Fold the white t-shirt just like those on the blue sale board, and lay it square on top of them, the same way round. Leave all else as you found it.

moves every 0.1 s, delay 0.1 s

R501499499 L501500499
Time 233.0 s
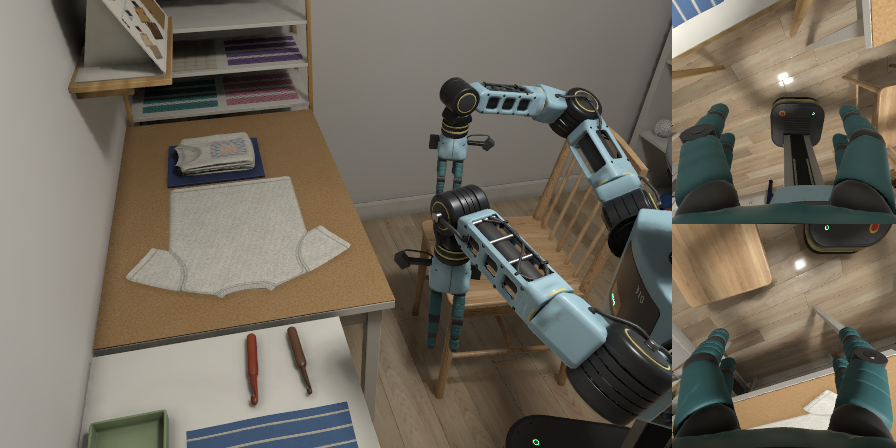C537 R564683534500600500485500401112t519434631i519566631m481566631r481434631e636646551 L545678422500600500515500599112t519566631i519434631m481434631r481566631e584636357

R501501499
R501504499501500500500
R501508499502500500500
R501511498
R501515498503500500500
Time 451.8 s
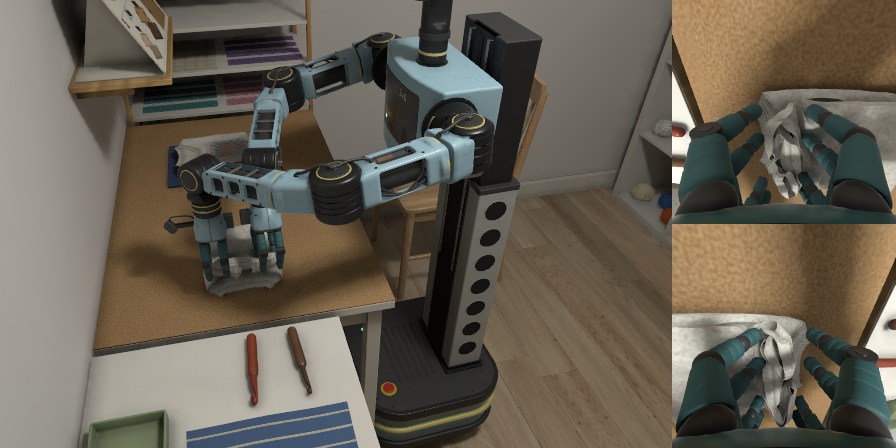C537 R460703488502598481532481407045t518469631i519531631m481531631r481469631e466642574 L433703481504599488477513597045t518531631i519469631m481470631r481531631e499637455

R503500494t500498500i500502500m500502500r500498500 L503501494t500502500i500498500m500498500r500502500
R503500492 L503501492m500498500
R503501489t500498500i500503500m500502500r500497500 L504501489t500502500i500497500m500497500r500503500
R504501488i500502500m500502500r500498500 L504501488
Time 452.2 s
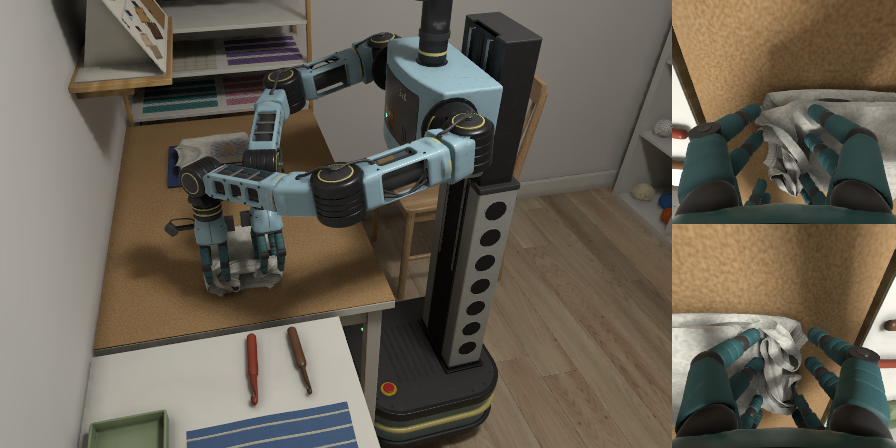C537 R461703486503598481533481407049t518467631i519532631m481532631r481468631e466642573 L433704478504599488477512597049t518533631i519468631m481468631r481532631e500637454

R504501487t500498500i500503500m500503500r500498500 L504501487t500502500i500497500m500497500r500503500
R504501487i500502500m500502500 L504501487i500498500m500498500
R504501487t500498500i500502500m500502500r500498500 L504501488t500502500i500498500m500498500r500502500
R505501487t500498500m500502500r500498500 L504501487t500502500
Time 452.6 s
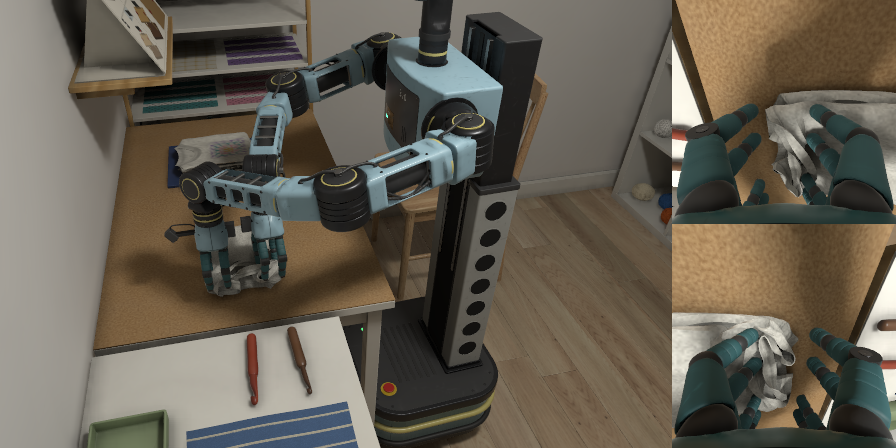C537 R462704481503598481533481407053t518466631i519535631m481534631r481466631e468642568 L434704474504599488478512597053t518534631i519465631m481465631r481535631e502637451

R505501488 L504501487
R504501488i500501500 L504501488m500499500
R504501488 L504501488
R504501488 L504501489
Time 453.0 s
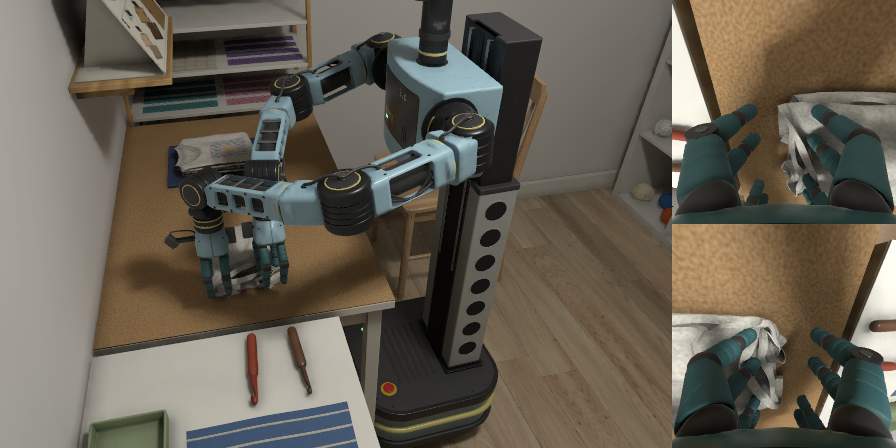C537 R463704477503598481533481407055t518464631i519535631m481536631r481464631e471642564 L435705470504599488477512597055t518536631i519465631m481465631r481536631e503637448

R504501489 L504501489
R503501489 L504500489
R504501489 L504500489
R503500489 L503500489
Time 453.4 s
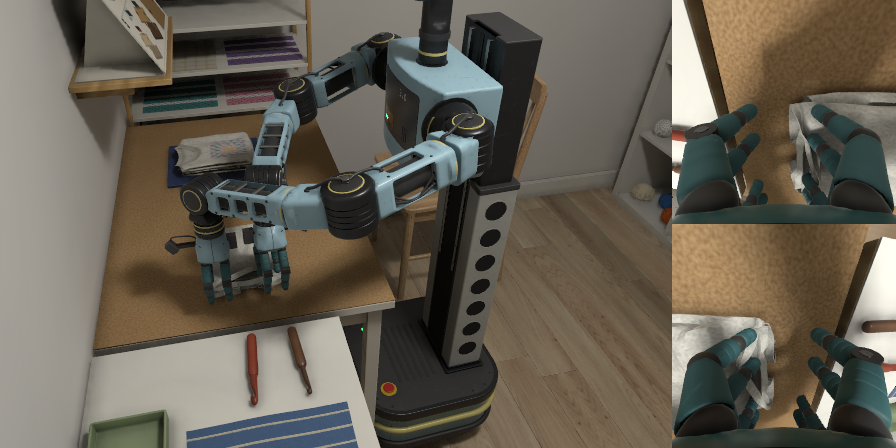C537 R464705473503598481532481407056t518464631i519536631m481536631r481464631e474642560 L436706466504599488478512597055t518536631i519465631m481464631r481536631e505637446

R504500490 L503500489
R503499491 L503500490
R503499492 L503500492
R502499494 L503499495
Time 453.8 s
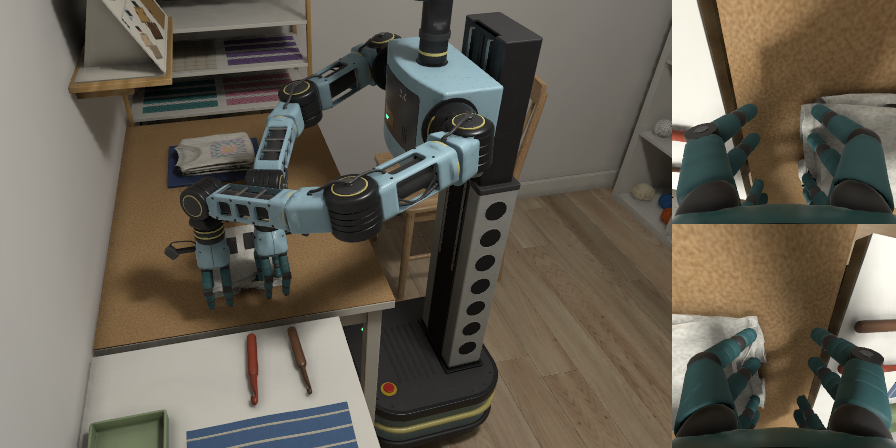C537 R465705470503598481533481407056t518464631i519536631m481536631r481464631e477642556 L437706463504599488478512597055t518536631i519465631m481464631r481536631e506637444

L502499497500500500500
R502499499
R501499500 L501499500
hold
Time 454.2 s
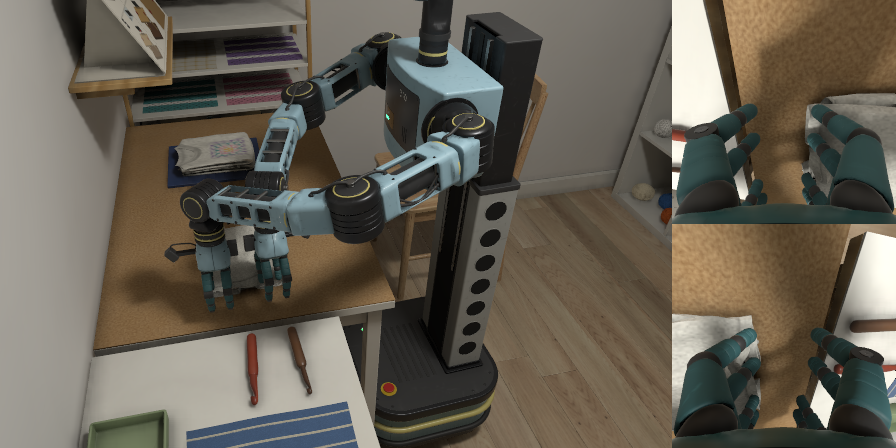C537 R465705468503598481533481407056t518464631i519536631m481536631r481464631e479642554 L437706461504599488477512597055t518536631i519465631m481464631r481536631e507637443

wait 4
R501499502
R501499503
hold
hold
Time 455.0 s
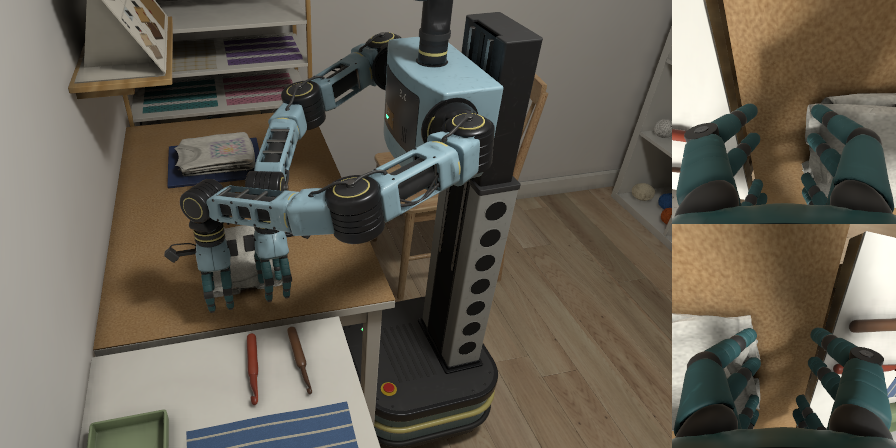C537 R465705468503598481533481407056t518464631i519536631m481536631r481464631e479642554 L438706461504599488478512597055t518536631i519465631m481464631r481536631e507637443

hold
hold
R501497501r500499500 L501497501
R501494502501500501500t500499500i500502500m500501500r500498500 L501495501501500500500t500501500i500498500m500499500r500502500
R500489503502500501500 L501490502
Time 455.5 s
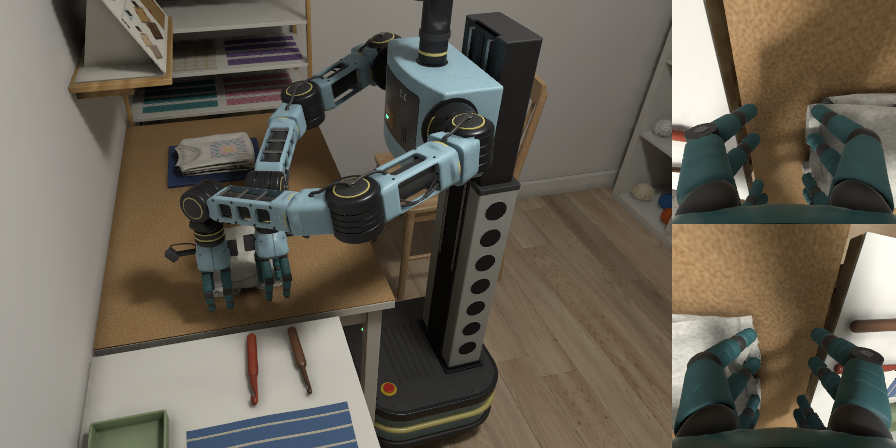C537 R465705468502598481533481407056t518464631i519536631m481536631r481464631e478642554 L438706461504599488478512597055t518536631i519465631m481464631r481536631e507637443

R500485504503500501500t500498500i500503500m500503500r500497500 L500486503502500500500t500502500i500497500m500497500r500503500
R499484505504500501500t500498500r500498500 L500484505503500500500i500498500m500498500r500502500
R499485507506500501500t500497500i500503500m500504500r500497500 L499484506503500501500t500503500i500497500m500496500r500503500
R498487509507500501500t500497500 L499486508504501501500
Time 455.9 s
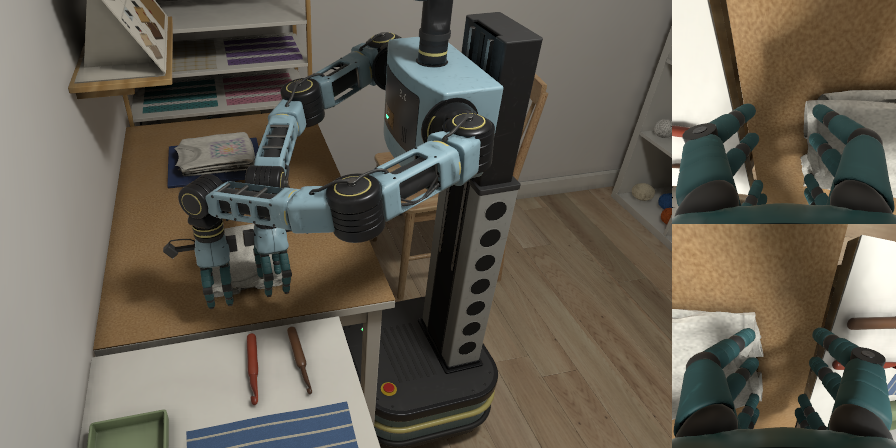C537 R465701469502599483533484407060t518462631i519538631m481538631r481462631e479640553 L437702462504599490477510597059t518538631i519462631m481462631r481538631e507636443

R498490511508501501500t500496500i500504500m500504500r500496500 L499488510505501501500t500504500i500496500m500496500r500504500
R497492513508501501500 L498490513506501501500
R497494515508501502500t500496500i500504500m500504500r500496500 L498492516506501502500t500504500i500496500m500496500r500504500
R496495518508501502500 L497493519506501502500i500497500
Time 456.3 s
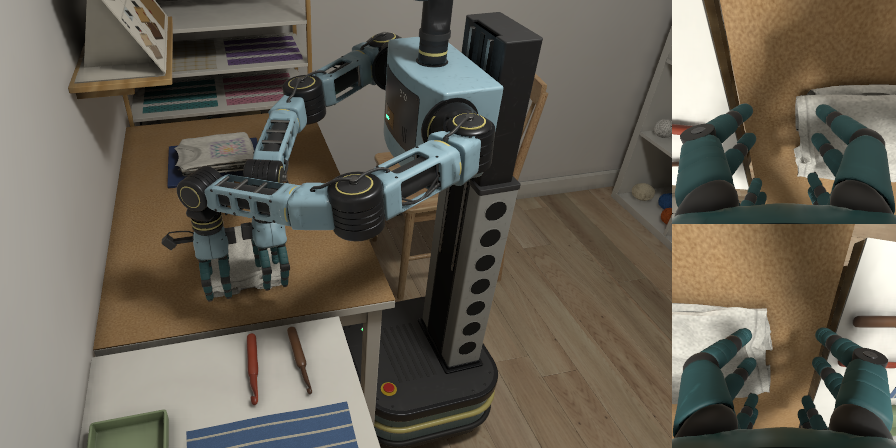C537 R464698472500600491532492406067t518458631i519541631m481542631r481459631e480637552 L437699464503600495478505597066t518541631i519459631m481459631r481541631e508635442

R496496520508501502500t500497500i500503500m500503500r500497500 L497494521506502502500t500503500i500496500m500496500r500504500
R496497521507501501500 L496495522505502501500
R496498520507500501500i500502500m500502500r500498500 L496496521505501501500t500502500
R497499516t500499500r500498500 L497498518504501501500
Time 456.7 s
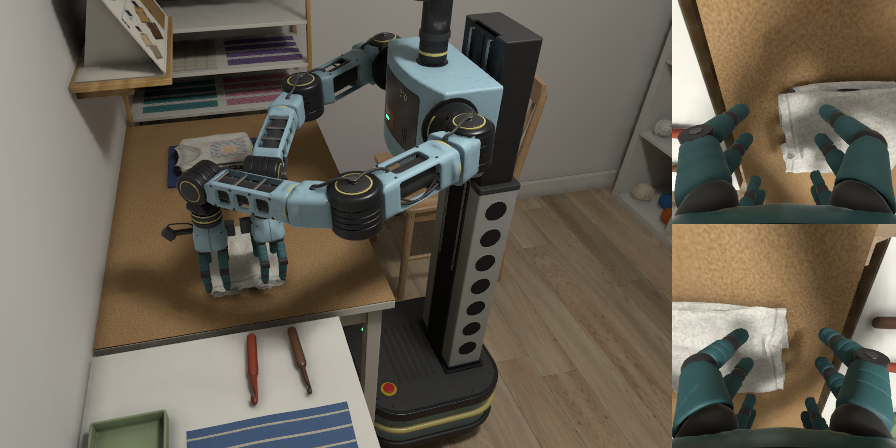C537 R462697477498600499531500405073t518455631i519544631m481545631r481456631e478636553 L435697470501600501480499598073t518545631i519455631m481455631r481545631e507635443

R498499512504500501500 L499499513
Ri500501500 L500499508
R500499505
hold
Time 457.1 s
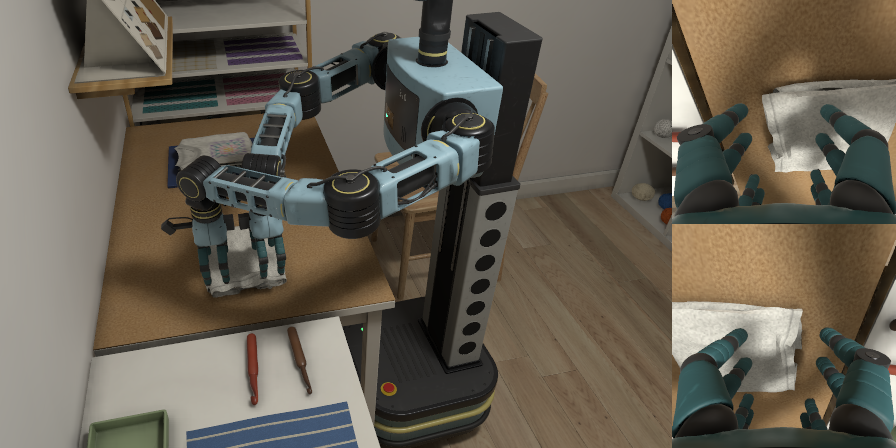C537 R461697481497600504531505405075t518454631i519545631m481546631r481454631e477636554 L434696475500600505481495598075t518546631i519455631m481455631r481546631e506635445

hold
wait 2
R501500501r500501500 L501500501
R501501501 L501501501
R502503501t500502500i500497500m500496500r500504500 L501503501501499500500t500498500i500503500m500503500r500498500
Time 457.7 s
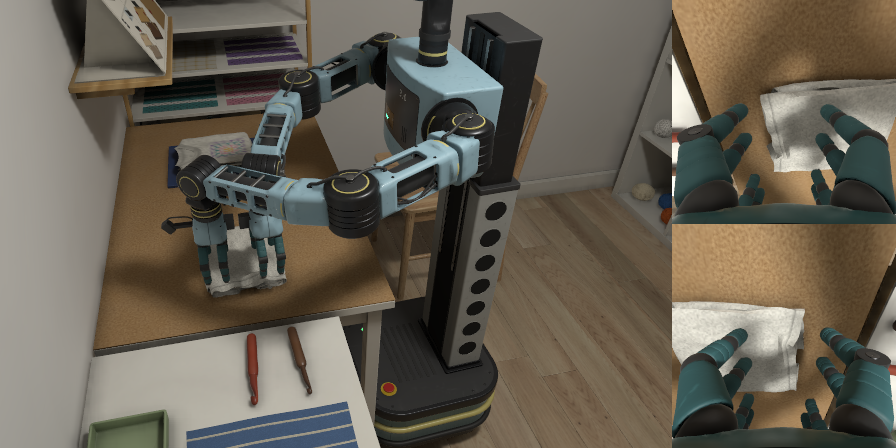C537 R461697482497600505531505405075t518454631i519546631m481546631r481454631e477636554 L434697475500600505481495598075t518546631i519455631m481455631r481546631e506635445

R502504502t500507500i500488500m500488500r500512500 L501505500t500493500i500511500m500511500r500490500
R502506502t500502500i500495500m500495500r500505500 L501506500t500497500i500504500m500504500r500496500
R501506502500501500500t500510499i500485499m500486499r500515499 L501506499501499501500t500490499i500515499m500515499r500486499
R501507502t500501500i500502500m500502500r500498500 L501507500501498501500t500499500i500498500m500498500r500501500
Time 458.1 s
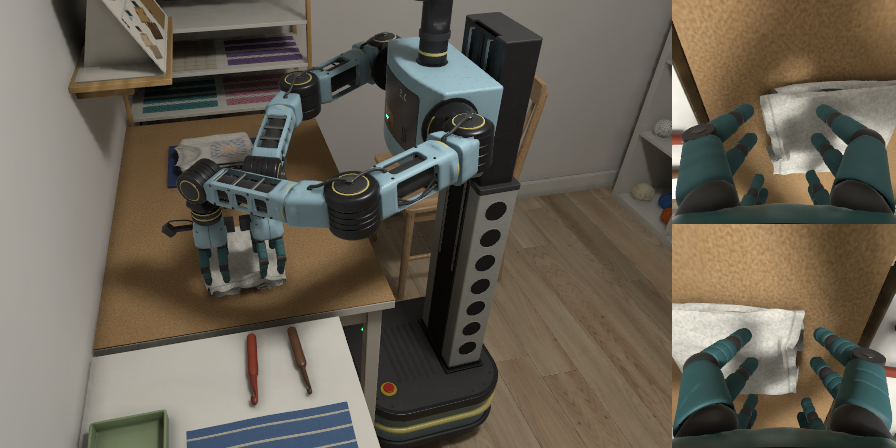C537 R461698482497600505531505405064t518458631i519539631m481538631r481462631e477636554 L434698475500600506480494598064t518541631i519461631m481461631r481540632e506636445

R501506502r500496500 L501507500t500501500i500497500m500497500
R502507502 L501507500501498500500
R501507502t500501500i500501500m500501500r500499500 L501507500t500499500i500499500m500499500r500500499
R501507502501500500500 L501507500501498500500i500501500m500501500r500498500
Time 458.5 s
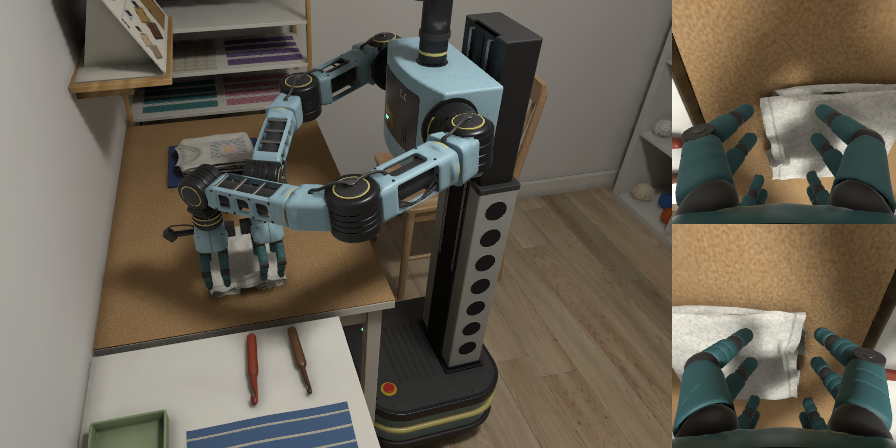C537 R461700482497600505531505405064t518460631i519540631m481539631r481460631e477637554 L434701475499600507478493597064t518541631i519460631m481460631r481540632e506637444

R501507502 L501507500m500502500
R502507502 L501507500501498501500r500499500
R501507502t500502500i500496500m500496500r500504500 L501507500501498501500t500497500i500504500m500504500r500496500
R501507502t500506499i500490499m500490499r500510499 L501507501t500494499i500510499m500509499r500491499
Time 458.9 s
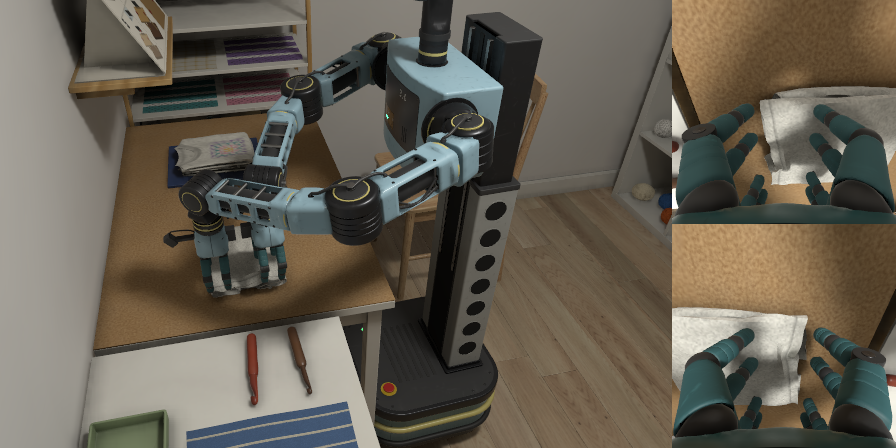C537 R461703482498600506531506405061t518462631i519539631m481539631r481462631e478638554 L434703474499600508476492597061t518538631i519461631m481462631r481538631e507639444

R501507502t500502500i500496500m500496500r500504500 L501507501501499500500t500498500i500503500m500503500r500497500
R501507502t500499500i500502500m500502500r500498500 L501507501501499500500t500501500i500499500m500498500r500502500
R501507502501501500500 L501507502i500496500
R501507502 L501507502m500497500
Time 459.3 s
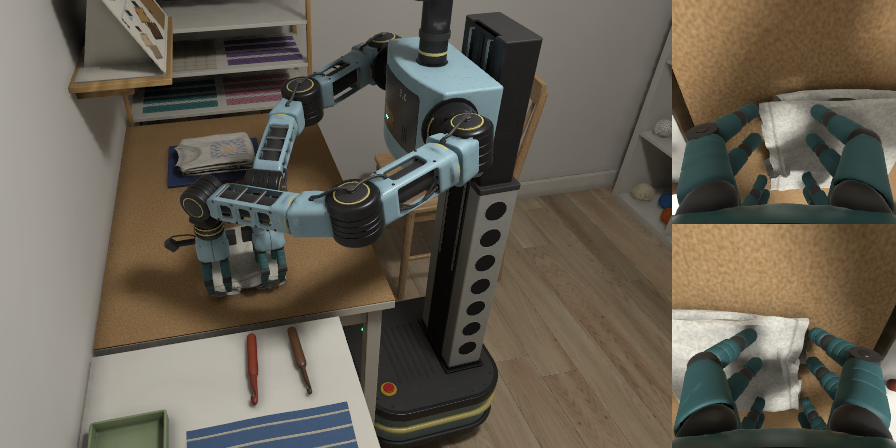C537 R461705482498600506531506405055t518464631i519535631m481535631r481466631e478640553 L434706474498600509475490596055t518536631i519465631m481465631r481535631e507640444

R500506502 L501507502501500501500
R500506502501500501500 L501507502502500501500
R500505503 L501506502
R500504504501500501500 L500504504
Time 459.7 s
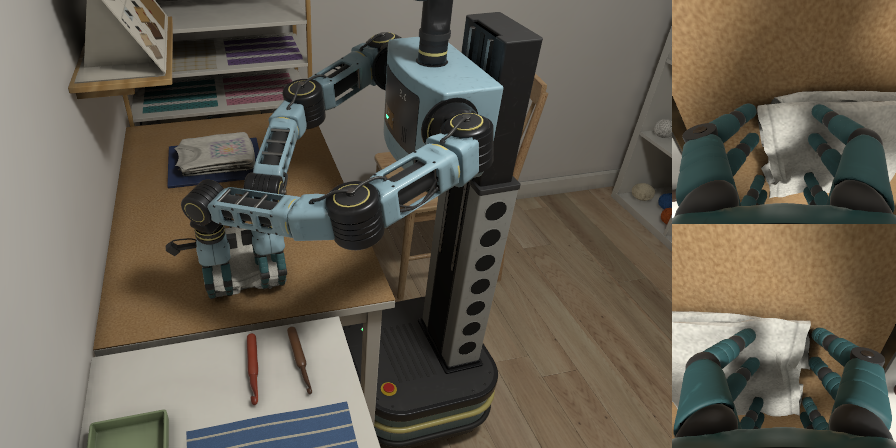C537 R461708482497600507530508405058t518463631i519537631m481537631r481463631e479641553 L434708475498599511475489596057t518537631i519463631m481463631r481537631e507641444

R500503505502500501500 L500503505501500500500
R500502506 L499502506501500500500
R500502507502500501500 L499502506
R499502507502500500500 L499501506501500501500
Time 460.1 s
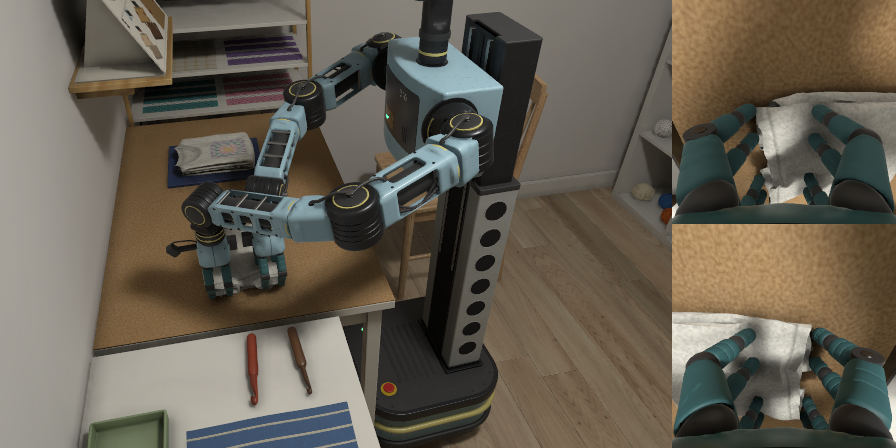C537 R461709483496600509530510405058t518463631i519537631m481537631r481463631e480641552 L434709476498599512475488596057t518537631i519463631m481463631r481537631e507642445

R499502507502500500500 L499500507
R500501506 L500500506r500501500
R500501506 L500500506
hold
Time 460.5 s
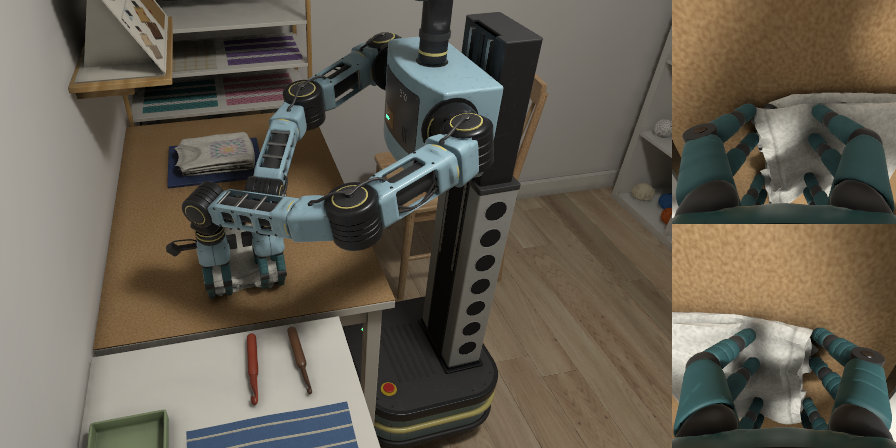C537 R460709485496599511530512405058t518463631i519537631m481537631r481463631e479641553 L433710477497599513475487596057t518537631i519463631m481463631r481537631e507642445

R500500504
hold
hold
Rr500499501
Lr500501500
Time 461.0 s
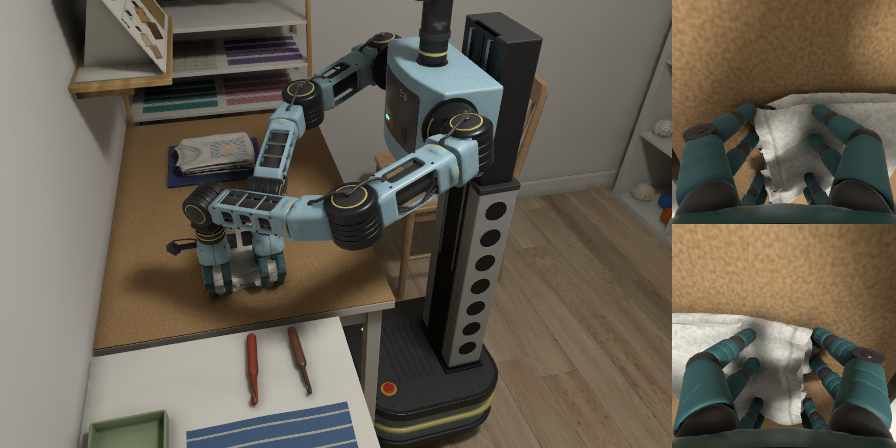C537 R460710486496599511530512405058t518463631i519537631m481537631r481463632e479642554 L433710478497599513475487596057t518537631i519463631m481463631r481537631e506642446

hold
Rr500499500
R501500502500500501500
R500501502 L500501502498500499500
R500502502499500501500 L500502503497500499500
R500503502498500500500 L500502503497500498500
L501502502497500499500
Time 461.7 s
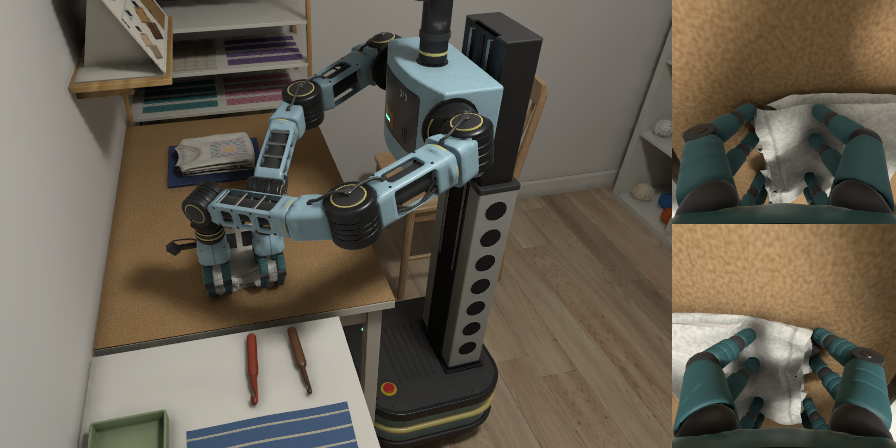C537 R460710486495599511530512405058t518463631i519537631m481537631r481463631e478642554 L433710478498599512475488596057t518537631i519463631m481463631r481537631e506642446

R500502502498500500500 Lr500502500
hold
Rt501500500 Lt500501500
L500502501
